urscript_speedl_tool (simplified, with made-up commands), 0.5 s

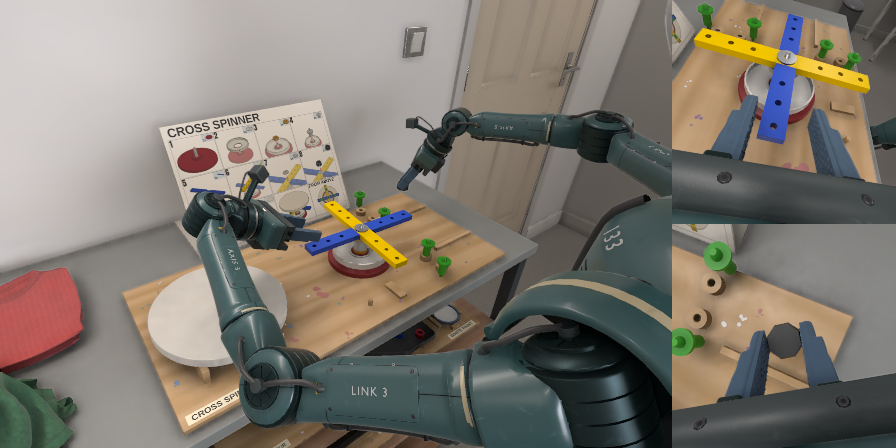R 198 502 996, -48 86 17, 33 0 94, 29. L -43 446 672, 73 44 53, 59 -1 -81, 47. Base. Camera 588, 2 54 84, 100 -3 0

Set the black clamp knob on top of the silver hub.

right: speedl(in_tool([0.069, -0.206, -0.061, 0.07, 0.00, -0.13]), a=5)
right: rq_move(255)
left: speedl(in_tool([0.000, 0.000, 0.000, 0.00, 0.00, 0.00]), a=5)
left: rq_move(147)
set_base([0.000, 0.000, 0.000])
